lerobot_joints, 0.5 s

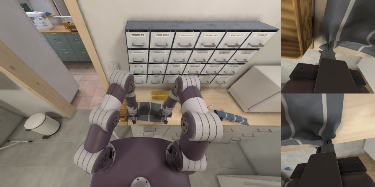R joints 1 24 51 97 1 8 -1, 358 -196 48, -1 0 -100, -2 -100 0, 2. L joints -23 52 4 121 -1 3 23, 360 61 47, 0 0 -100, -2 -100 0, 2. Torso joints 811. Base. Head 0 52. Camera 18 -1 830, 62 0 -78, 0 -100 0
{"right_j1.pos": 1.3, "right_j2.pos": 24.2, "right_j3.pos": 51.2, "right_j4.pos": 96.9, "right_j5.pos": 0.8, "right_j6.pos": 8.0, "right_j7.pos": -1.1, "right_grip.pos": 3, "left_j1.pos": -23.1, "left_j2.pos": 52.5, "left_j3.pos": 3.8, "left_j4.pos": 120.9, "left_j5.pos": -0.8, "left_j6.pos": 2.9, "left_j7.pos": 23.1, "left_grip.pos": 2, "t1.pos": 810.8, "forward.pos": 0.0, "left.pos": 0.0, "turn_left.pos": 0.0, "pan.pos": 0.1, "tilt.pos": 51.5}

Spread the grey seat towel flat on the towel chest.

{"right_j1.pos": 1.0, "right_j2.pos": 28.0, "right_j3.pos": 54.0, "right_j4.pos": 94.9, "right_j5.pos": 2.7, "right_j6.pos": 3.2, "right_j7.pos": -2.7, "right_grip.pos": 2, "left_j1.pos": -23.5, "left_j2.pos": 56.2, "left_j3.pos": 6.2, "left_j4.pos": 119.8, "left_j5.pos": 0.7, "left_j6.pos": -2.3, "left_j7.pos": 21.9, "left_grip.pos": 2, "t1.pos": 810.8, "forward.pos": 0.1, "left.pos": 0.1, "turn_left.pos": 0.0, "pan.pos": 0.1, "tilt.pos": 51.5}
